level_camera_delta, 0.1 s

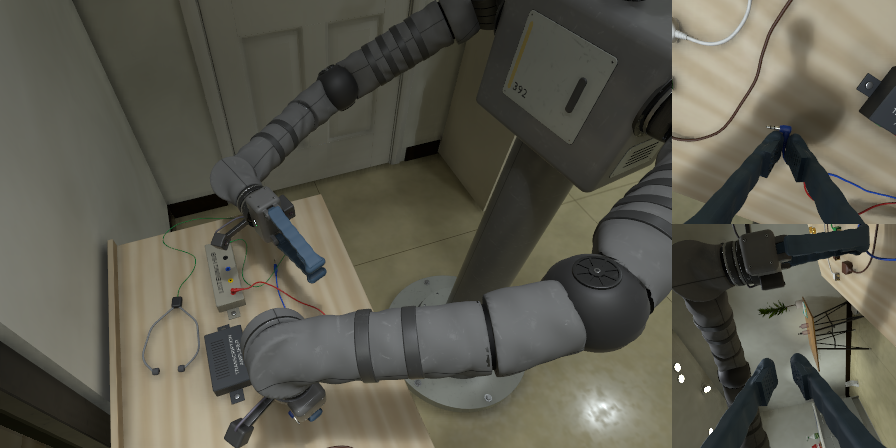R -34 579 376, 62 1 -78, 4 100 4, 16. L -55 718 206, 2 100 6, -64 -3 77, 4. Camera 784, 0 78 63, 100 0 0

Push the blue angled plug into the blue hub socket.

R506504479500500500500 L513479500508550502497
